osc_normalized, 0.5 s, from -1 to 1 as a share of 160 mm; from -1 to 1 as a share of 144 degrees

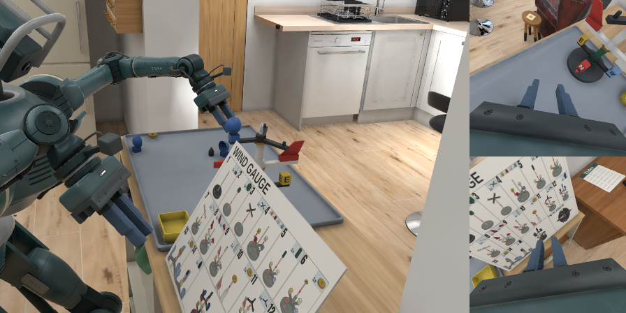R 403 -341 1046, 66 -12 -74, -17 -98 0, 16. L 529 324 978, 60 -31 -74, -46 -89 0, 35. Base. Camera 541 -933 1450, 0 91 -41, 100 2 4

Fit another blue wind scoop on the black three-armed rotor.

[0.000, 0.000, 0.000, 0.000, 0.000, 0.000, 0.71, -0.062, 0.494, -0.330, 0.001, 0.002, -0.091, 0.37, 0.000, 0.000, 0.000]
